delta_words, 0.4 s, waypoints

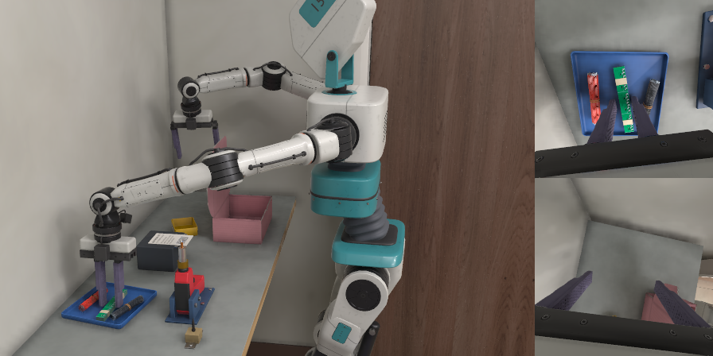R -248 547 2037, 7 96 26, 99 -4 -11, 128. L -395 736 1323, -1 100 -9, 98 0 -17, 31. Base. Camera 757, 0 30 95, 100 0 0

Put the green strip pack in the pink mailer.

L up 4 close 20 B500500500
